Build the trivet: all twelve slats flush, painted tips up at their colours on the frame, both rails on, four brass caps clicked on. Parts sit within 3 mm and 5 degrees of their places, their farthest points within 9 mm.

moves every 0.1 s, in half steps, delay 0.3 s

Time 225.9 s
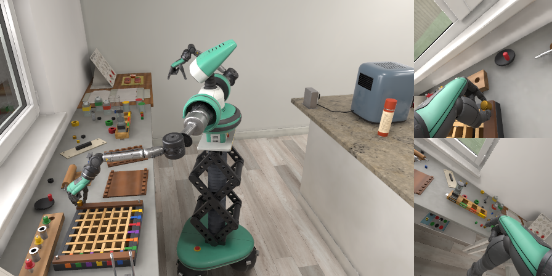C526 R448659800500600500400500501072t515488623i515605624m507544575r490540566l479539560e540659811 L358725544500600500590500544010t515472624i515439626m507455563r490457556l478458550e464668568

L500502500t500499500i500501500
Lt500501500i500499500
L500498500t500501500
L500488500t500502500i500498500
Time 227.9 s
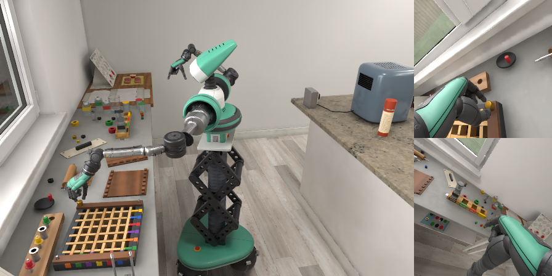C526 R448659800500600500400500501072t515488623i515605624m507544575r490540566l479539560e540659811 L358720545500600500590500544007t515470624i516439626m506457574r490460566l479461559e465666567

L500502500t500495500
L500504500t500495500i500502500
L500506500t500495500
L500508500t500498499i500502499
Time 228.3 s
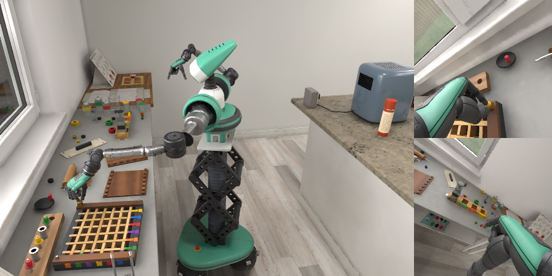C526 R448659800500600500400500501072t515488623i515605624m507544575r490540566l479539560e540659811 L358720545500600500590500544000t515464624i517448626m506457574r490460566l479461559e465666567

L502512499t501494498i501505498m500500498r500500498l500500499
L503516501m500500497l500500498
L503520501t501492498i501505499r500500498
L504526503m500500498r500499498
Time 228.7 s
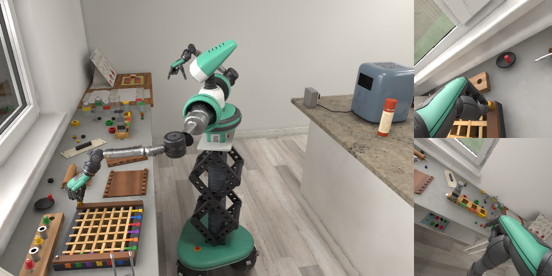C526 R448659800500600500400500501072t515488623i515605624m507544575r490540566l479539560e540659811 L358721545499600500590501544000t515461625i517449625m506457574r490460566l479461559e465666567

L504530503
L504536500t501491497i502511496m500500497r500500497l500499498
L504540498r500500497
L504544500m500500497l500499498
